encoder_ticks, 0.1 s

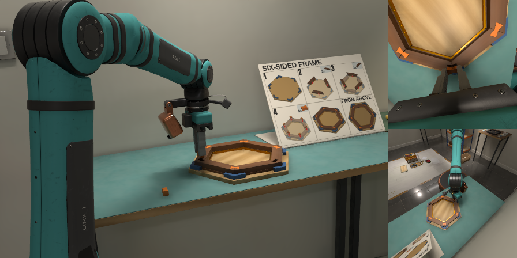R joints 29 5 104 0 70 -132, 616 -301 64, 0 0 -100, -97 -22 0, 23. Camera -580 -197 455, 96 -7 -26, -9 -99 -6
2373,2103,3236,2050,2847,551,23

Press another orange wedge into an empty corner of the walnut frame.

2373,2104,3240,2050,2843,551,0
